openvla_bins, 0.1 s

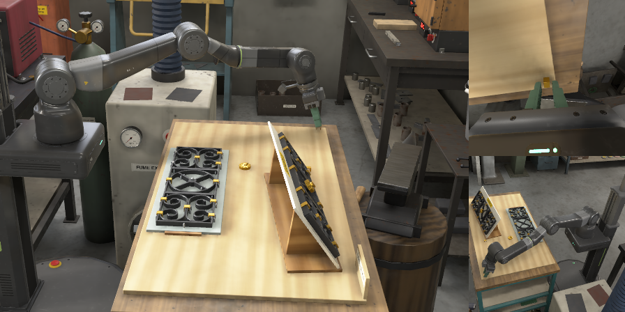R 284 -117 2105, 30 87 39, 12 -43 89, 20. Base. Camera 858, 3 -90 -44

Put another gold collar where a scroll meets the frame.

128 129 128 128 128 128 46 128 128 128
